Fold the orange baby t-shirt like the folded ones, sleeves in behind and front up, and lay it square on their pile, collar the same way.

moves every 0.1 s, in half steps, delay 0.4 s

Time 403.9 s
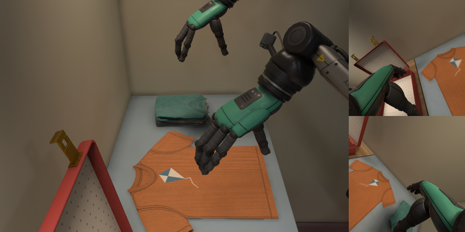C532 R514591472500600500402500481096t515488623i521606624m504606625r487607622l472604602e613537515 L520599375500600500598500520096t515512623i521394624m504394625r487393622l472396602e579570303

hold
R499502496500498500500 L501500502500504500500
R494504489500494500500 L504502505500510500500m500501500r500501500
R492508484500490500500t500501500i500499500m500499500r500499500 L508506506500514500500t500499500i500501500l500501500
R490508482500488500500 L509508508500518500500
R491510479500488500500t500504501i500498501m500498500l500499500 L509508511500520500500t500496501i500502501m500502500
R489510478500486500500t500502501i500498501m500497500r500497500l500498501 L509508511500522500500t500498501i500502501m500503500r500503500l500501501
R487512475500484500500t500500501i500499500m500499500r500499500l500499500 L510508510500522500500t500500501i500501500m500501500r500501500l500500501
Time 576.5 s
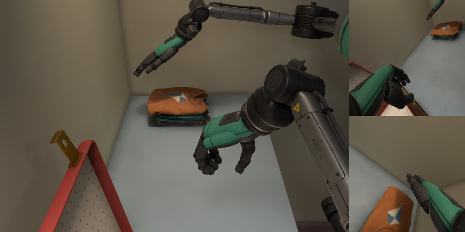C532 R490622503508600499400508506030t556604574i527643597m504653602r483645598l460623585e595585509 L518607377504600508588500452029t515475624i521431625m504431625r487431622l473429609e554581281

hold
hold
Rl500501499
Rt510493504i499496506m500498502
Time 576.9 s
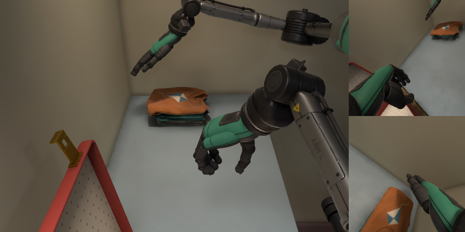C532 R488619502514599499401514506030t556604574i527643597m504653602r483645598l460623585e587588506 L518607377504600508588500452029t515475624i521431625m504431625r487431622l473429609e554581281

Rt523468520i497485516m500487511r501495506l501499501
Rt513438538i496476521m500473518r502486513l504494507
Rt479416545i496469520m500466518r504477517l507489512
Rt441416529i497479512m500471511r503476515l509488512
Rt451448511i499488505m500480505r503478510l508488510
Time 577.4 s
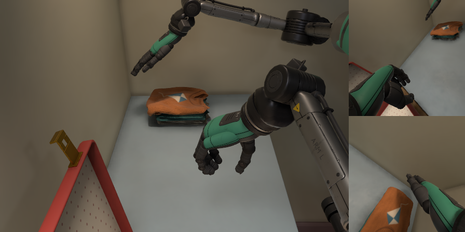C532 R488619502514599499401514506031t558602575i526643598m504653603r483645598l460624584e587588506 L518607377504600508588500452029t515475624i521431625m504431625r487431622l473429609e554581281

Rt468473498r501485506
Rt489489497l502495503
Rt494495498i500503499
hold
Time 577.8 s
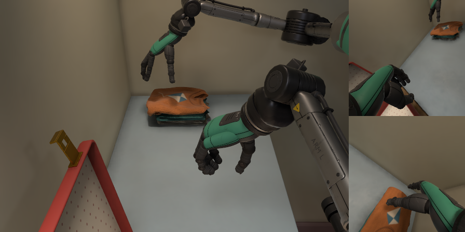C532 R488619502514599499401514506082t548515625i521608623m504616624r486621616l467613596e587588506 L518607377504600508588500452029t515475624i521431625m504431625r487431622l473429609e554581281

hold
hold
hold
hold
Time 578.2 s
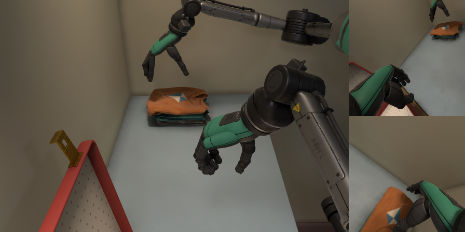C532 R488619502514599499401514506096t516488623i521602625m504606625r487607622l472604602e587588506 L518607377504600508588500452029t515475624i521431625m504431625r487431622l473429609e554581281

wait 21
R494502499500500497500
R489506499499500496500
R483510498501500494500
R483512498499500493500
R483512496499500493500
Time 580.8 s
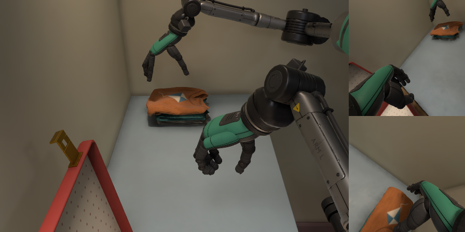C532 R488619502514599499401514506096t515488623i521604625m504606625r487607622l472604602e587588506 L518607377504600508588500452029t515475624i521431625m504431625r487431622l473429609e554581281

R485512497499500493500
R483514498499500493500
R485516497501500492500
R485516497501500492500
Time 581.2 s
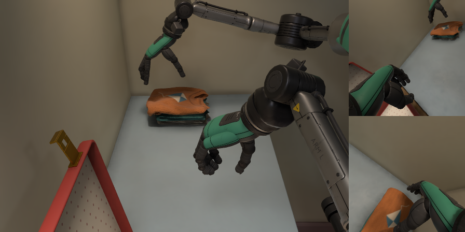C532 R485622502519598498402519506096t515488623i521604625m504606625r487607622l472604602e582590503 L518607377504600508588500452029t515475624i521431625m504431625r487431622l473429609e554581281

R487518497501500492500
R493520498499500493500
R497522500501500494500
R500524500500500497500
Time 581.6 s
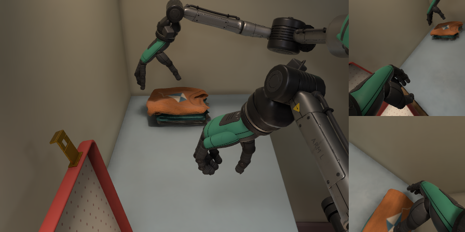C532 R482625501524597498403524506096t515488623i521604625m504606625r487607622l472604602e576592499 L518607377504600508588500452029t515475624i521431625m504431625r487431622l473429609e554581281

R500528500
R500532500500500500500
R500532500
R500530500500500497500
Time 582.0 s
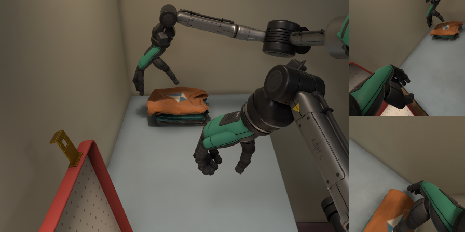C532 R480629501529596498405529506096t515488623i521604625m504606625r487607622l472604602e572592497 L518607377504600508588500452029t515475624i521431625m504431625r487431622l473429609e554581281

R500526500
R502516499
R504508499
R507502499
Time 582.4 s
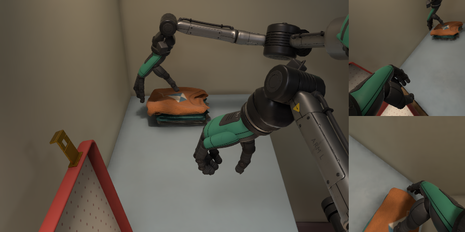C532 R480636501530595498405530506096t515488623i521604625m504606625r487607622l472604602e572595496 L518607377504600508588500452029t515475624i521431625m504431625r487431622l473429609e554581281

R513500500
R516498500
R518498500
R520498499
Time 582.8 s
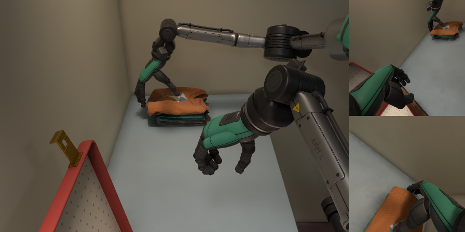C532 R481639501531595498405531506096t515488623i521604625m504606625r487607622l472604602e572596496 L518607377504600508588500452029t515475624i521431625m504431625r487431622l473429609e554581281

R520500499
R516498497
R512498498
R503496500
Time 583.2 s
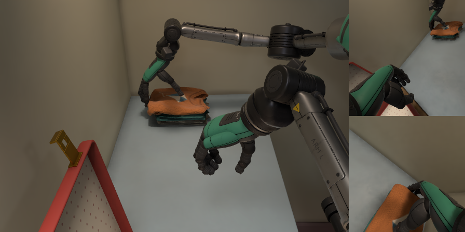C532 R484639501531595498405531506096t515488623i521604625m504606625r487607622l472604602e575596497 L518607377504600508588500452029t515475624i521431625m504431625r487431622l473429609e554581281

R497494500
R492486499
R489480499
R490476500
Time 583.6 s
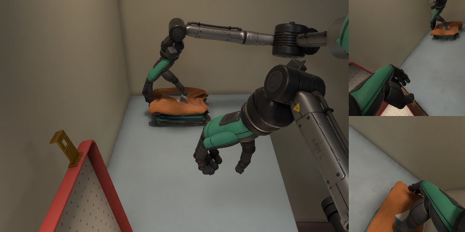C532 R487639500531595498405531506096t515488623i521604625m504606625r487607622l472604602e579596500 L518607377504600508588500452029t515475624i521431625m504431625r487431622l473429609e554581281

R494476502500502500500
R497476503500504503500
R503476503501508504500
R507472502501508504500
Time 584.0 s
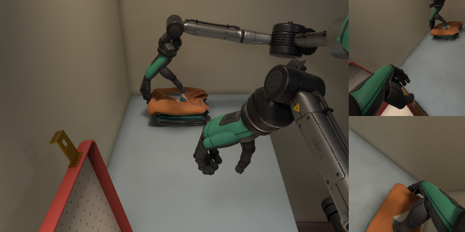C532 R485636500531595498405531506096t515488623i521604625m504606625r487607622l472604602e577595499 L518607377504600508588500452029t515475624i521431625m504431625r487431622l473429609e554581281

R508472504501508504500
R510472502500508503500
R511472504500508503500
R511470504500508503500
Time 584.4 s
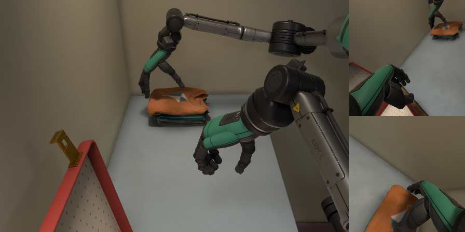C532 R485631501529596497405529510096t515488623i521604625m504606625r487607622l472604602e576594499 L518607377504600508588500452029t515475624i521431625m504431625r487431622l473429609e554581281

R513472503500506503500
R513474503500506503500
R510476502500506503500
R507486502
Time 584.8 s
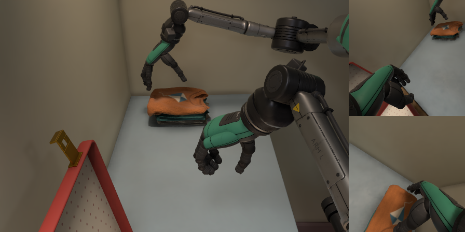C532 R487625502526596496405526515096t515488623i521604625m504606625r487607622l472604602e579592501 L518607377504600508588500452029t515475624i521431625m504431625r487431622l473429609e554581281

hold
hold
hold
hold
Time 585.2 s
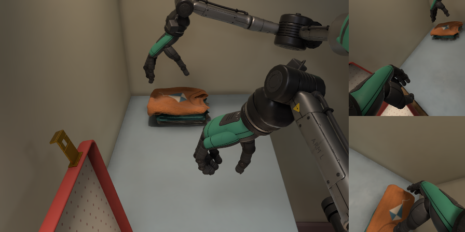C532 R489620502524597495405524519096t515488623i521604625m504606625r487607622l472604602e582590503 L518607377504600508588500452029t515475624i521431625m504431625r487431622l473429609e554581281

hold
hold
R500498500
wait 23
R504500505501512502500
R505502509501526502500
R507502512500532500500
R507500512500532500500
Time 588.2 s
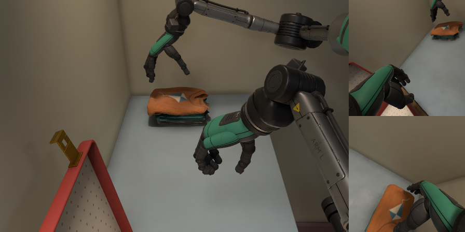C532 R489620502524597495405525519096t515488623i521604625m504606625r487607622l472604602e582590503 L518607377504600508588500452029t515475624i521431625m504431625r487431622l473429609e554581281

R507500512500530500500
R506502511500530500500
R506504511500532500500
R506504511500532500500
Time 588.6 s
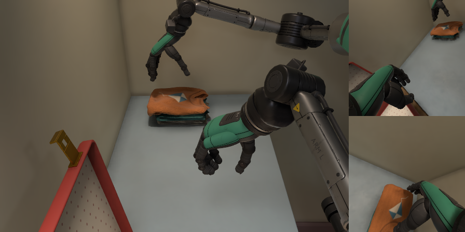C532 R490620504522597492409524533096t515488623i521604625m504606625r487607622l472604602e583590504 L518607377504600508588500452029t515475624i521431625m504431625r487431622l473429609e554581281

R507504512500530500500
R507502512500530500500
R506504511499532498500e498496501
R506504511499532498500
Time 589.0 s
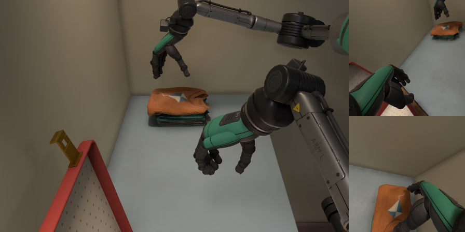C532 R491621506520597487419524553096t515488623i521604625m504606625r487607622l472604602e584590504 L518607377504600508588500452029t515475624i521431625m504431625r487431622l473429609e554581281

R506504511500530500500
R506504511500528500500
R507506512499528498500
R507506512499528498500
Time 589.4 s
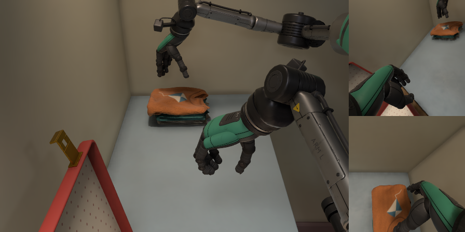C532 R492622508516597482433524570096t515488623i521604625m504606625r487607622l472604602e584590504 L518607377504600508588500452029t515475624i521431625m504431625r487431622l473429609e554581281

R507506512499528498500
R509506514497528500500
R509506514497528500500
R507506515499528498500
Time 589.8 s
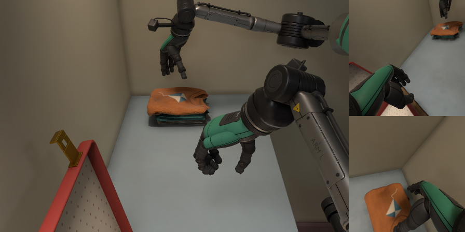C532 R493623510512597479450525583096t515488623i521604625m504606625r487607622l472604602e583590504 L518607377504600508588500452029t515475624i521431625m504431625r487431622l473429609e554582281

R506508513499528498500
R506510511497528500500
R506510508497528500500
R505508509499528498500
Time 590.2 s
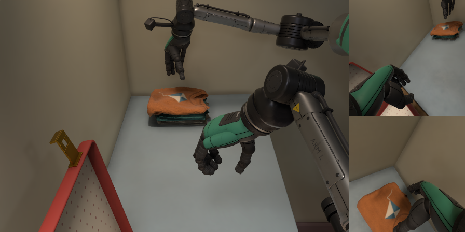C532 R495624513508596475468526591096t515488623i521604625m504606625r487607622l472604602e583591503 L518607377504600508588500452029t515475624i521431625m504431625r487431622l473429609e554582281

R504510507499526498500
R503512503497522500500
R501516502497514500500
R501518502
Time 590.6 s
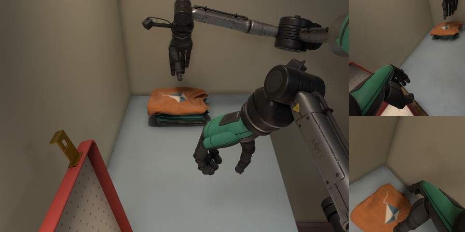C532 R496626515503596472487528595096t515488623i521604625m504606625r487607622l472604602e582592502 L518607377504600508588500452029t515475624i521431625m504431625r487431622l473429609e554582281

R500524503500502500500
R500528503500502500500
R498528501
R500528500499502498500
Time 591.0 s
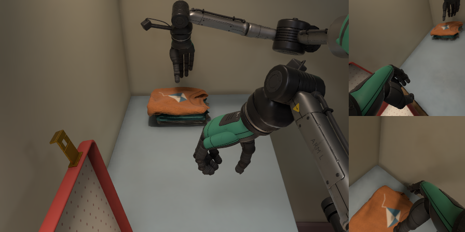C532 R496629516499596470503530595096t515488623i521604625m504606625r487607622l472604602e580593501 L518607377504600508588500452029t515475624i521431625m504431625r487431622l473429609e554582281

R500526500
R500522500498502501500
R498514501
R500508500500502500500
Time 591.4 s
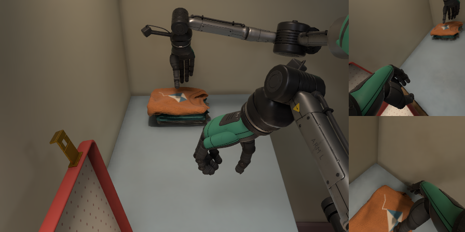C532 R496634517499595470504530595096t515488623i521604625m504606625r487607622l472604602e580595501 L518607377504600508588500452029t515475624i521431625m504431625r487431622l473429609e554582281

R499504496
R499502493
R500500490
R500498487
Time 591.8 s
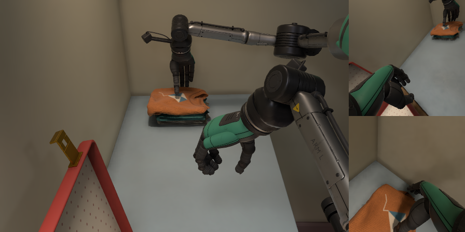C532 R496639517498595469505531595096t515488623i521604625m504606625r487607622l472604602e580597500 L518607377504600508588500452029t515475624i521431625m504431625r487431622l473429609e554582281

R499498483
R499498483
R499500483
R500500484
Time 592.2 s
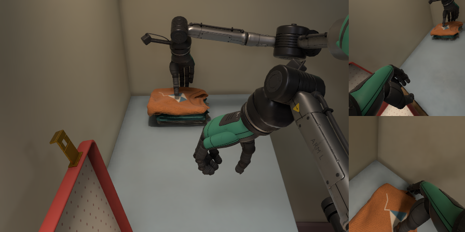C532 R496640516498595469506531595096t515488623i521604625m504606625r487607622l472604602e580597500 L518607377504600508588500452029t515475624i521431625m504431625r487431622l473429609e554582281

R501500486
R501498489
R501496494
R500494500
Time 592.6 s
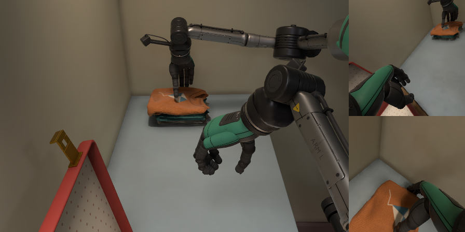C532 R495640512498595469506531595096t515488623i521604625m504606625r487607622l472604602e580598499 L518607377504600508588500452029t515475624i521431625m504431625r487431622l473429609e554582281

R499492506
R500488510
R502484512
R500480510
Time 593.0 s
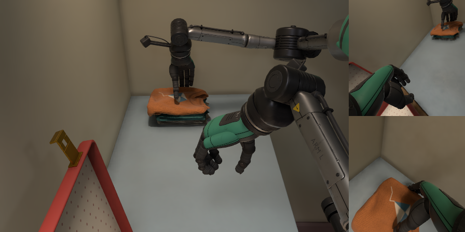C532 R495639510498595469506531595096t515488623i521605625m504606625r487607622l472604602e580598499 L518607377504600508588500452029t515475624i521431625m504431625r487431622l473429609e554582281

R499480508
R501478507
R504478502503498500500e504486507
R504476499503496500500
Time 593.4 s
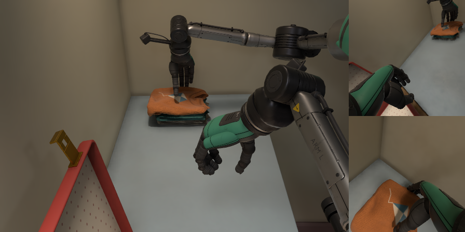C532 R496637512498595469506531595096t515488623i521605625m504606625r487607622l472604602e580597500 L518607377504600508588500452029t515475624i521431625m504431625r487431622l473429609e554582281

R506474498503496500500
R506472495503496500500
R506470492503494500500
R508468491504494499500
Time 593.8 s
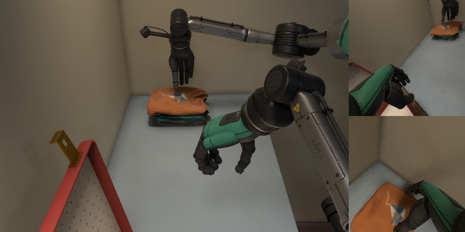C532 R496633513498595470505530595096t515488623i521605625m504606625r487607622l472604602e580595500 L518607377504600508588500452029t515475624i521431625m504431625r487431622l473429609e554582281

R510466490504496499500
R508466488503496500500
R509464485503494500500
R510464484503494500500
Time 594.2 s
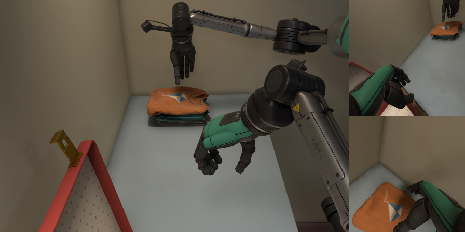C532 R497627512499596472502528596096t515488623i521605625m504606625r487607622l472604602e580593501 L518607377504600508588500452029t515475624i521431625m504431625r487431622l473429609e554582281

R508476491
hold
hold
R500500500
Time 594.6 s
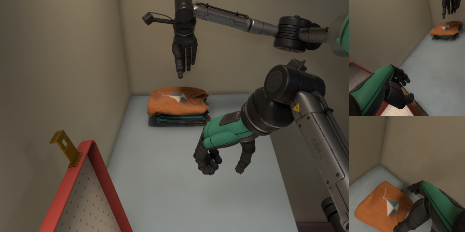C532 R499620510500597475498525597096t515488623i521605625m504606625r487607622l472604602e581591502 L518607377504600508588500452029t515475624i521431625m504431625r487431622l473429609e554582281

hold
hold
hold
hold
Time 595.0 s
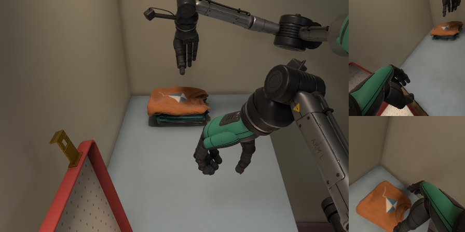C532 R500617509500597475497525597096t515488623i521605625m504606625r487607622l472604602e581591503 L518607377504600508588500452029t515475624i521431625m504431625r487431622l473429609e554582281

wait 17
R499496493503496500500 Lt500503500i500497500m500497500r500497500l500497500
R500490484503490500500
R501486479504484502500 Lt500505500i500496500m500496500r500495500l500495500
R502486477504484502500 Lt500503500r500498500l500497500
R502484475506482501500 Lt500505500i500496500m500496500r500496500l500495500
R503484472506480501500 Lt500502500i500498500m500498500r500498500l500498500
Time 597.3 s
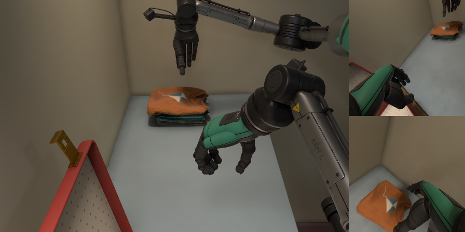C532 R499617508501597476495524597096t515488623i521605625m504606625r487607622l472604602e581591503 L518607378504600508588500452032t515476624i521430625m504430625r487429622l473427609e554582281

R503482469506478501500 Lt501505500i500495500m500495500r500495500l500495500
R503482466504478502500 Lt501502500i500498500m500498500r500498500l500498500
R503482463505476503500 Lt500505500i500495500m500495500r500495500l500496500
R505482459507474502500 Lt500502500i500498500m500498500r500498500l500498500
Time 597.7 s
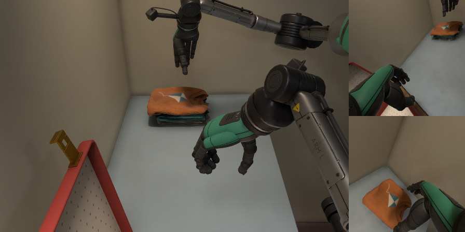C532 R500614503503598480483520596096t515488623i521605625m504606625r487607622l472604602e582590503 L518607377504600508588500452041t514481624i521425625m504425625r487425622l473422609e554582281

R507482458507474502500 Lt500506500i500494500m500494500r500494500l500495500
R507482455507474502500 Lt500502500i500498500m500498500r500498500l500498500
R509484454507470502500 Lt500506500i500494500m500494500r500494500l500495500
R509486451504468502500 Lt500502500i500498500m500498500r500498500l500498500
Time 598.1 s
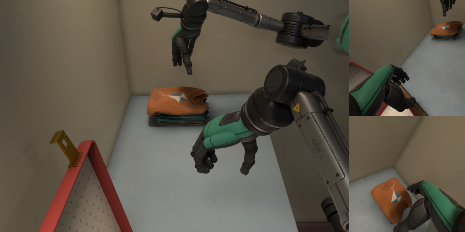C532 R501610496504599485466516593096t515488623i521605625m504606625r487607622l472604602e583589504 L518607377504600508588500452050t515485624i521421625m504421625r487420622l473418609e554582281

R510486450503468503500e511490507 Lt500506500i500494500m500494500r500494500l501498500
R512486449503466503500 Lt500502500i500498500m500498500r500498500l500499500
R514484447503466503500 Lt500506500i500494500m500494500r500494500l500497499
R515486446501466504500 Lt500502500i500498500m500498500r500498500
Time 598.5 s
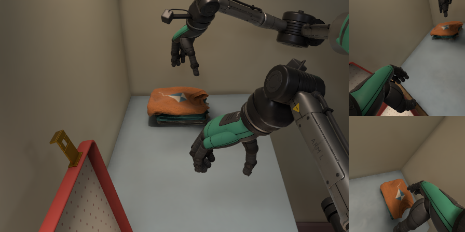C532 R502607486505599491448510585096t515488623i521605625m504606625r487607622l472604602e584589504 L518607377504600508588500452060t515490624i521416625m504415625r487415622l472413609e554582281

R515488446501466504500 Lt500506500i500495500m500494500r500494500l500494498
R516488448503466503500 Lt500503500i499498500m500498500r500498500l500496499
R518488449501468502500 Lt500506500i499494500m500495500r500495500l500495498
R518490449501468502500 Lt500503500i500497500m500498500r500498500l500498499
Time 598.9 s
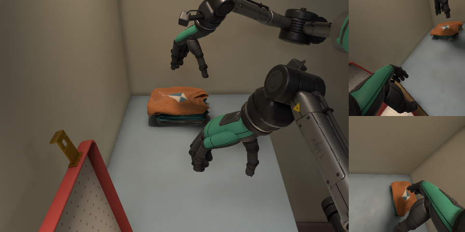C532 R505604475505600495428507570096t515488623i521605625m504606625r487607622l472604602e585587505 L518607377504600508588500452070t515495624i522410625m504410625r487410622l473411609e554581281

R516492450500470503500 Lt500506500i500495500m500494500r500494500l499495498
R516492450500472503500 Lt500503500i500498500m500497500r500497500l499497499
R516494453501474502500 Lt500505500i500495500m500494500r500495499l500496498
R516494456503476503500 Li500497500m500497500l500498499
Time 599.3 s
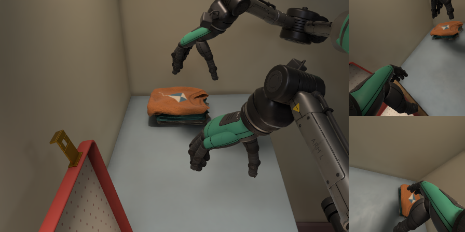C532 R508602465503600497414504550096t515488623i521605625m504606625r487607622l472604602e586587506 L518607377504600508588500452080t515501624i521405625m504406625r487405622l473405607e554581281

R515494459501478502500 Lt500504499i500496500m500495500r500495500l500497498
R515494462500478503500 Li500497500
R513496466500480503500 Lt500504499i500496499m500495500r500495500l500496498
R511498473501484502500
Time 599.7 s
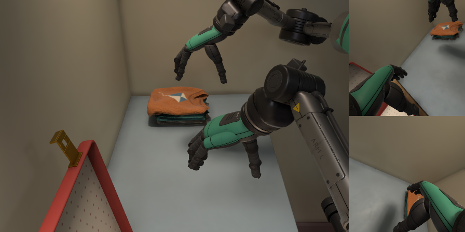C532 R511600454502600499405502532096t515488623i521605625m504606625r487607622l472604602e586587505 L518607377504600508588500452092t515507624i521400625m504400626r487400622l472401605e554581281

R507498484
hold
hold
R500500500
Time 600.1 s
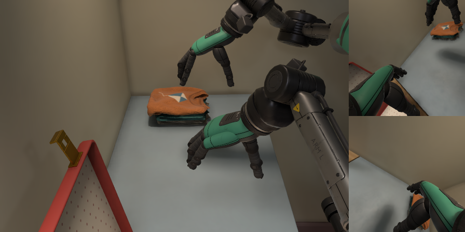C532 R514599447500600500401500517096t515488623i521605625m504606625r487607622l472604602e585588505 L518607377504600508588500452096t515511623i521396625m504395626r487394622l472398604e554581281

hold
hold
hold
hold
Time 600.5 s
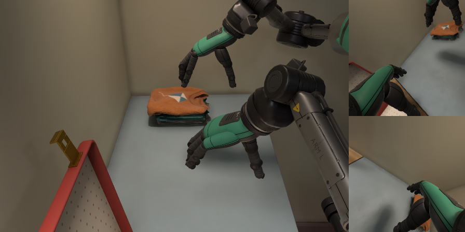C532 R515599445500600500401500515096t515488623i521605625m504606625r487607622l472604602e584589504 L518607377504600508588500452096t515512623i521394624m504394626r487393621l472396602e554581281

hold
hold
hold
hold
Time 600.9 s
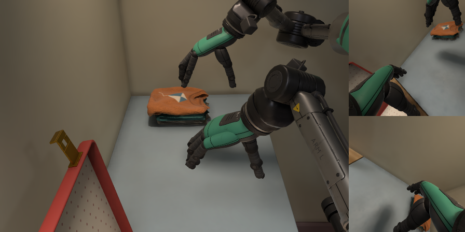C532 R515599445500600500401500515096t515488623i521605625m504606625r487607622l472604602e584589504 L518607377504600508588500452096t515512623i521394624m504394626r487393621l472396602e554581281

hold
hold
hold
hold
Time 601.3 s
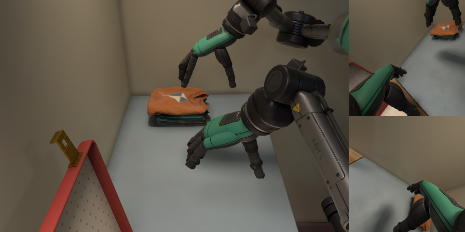C532 R515599445500600500401500515096t515488623i521605625m504606625r487607622l472604602e584589504 L518607377504600508588500452096t515512623i521394624m504394626r487393621l472396602e554581281

done
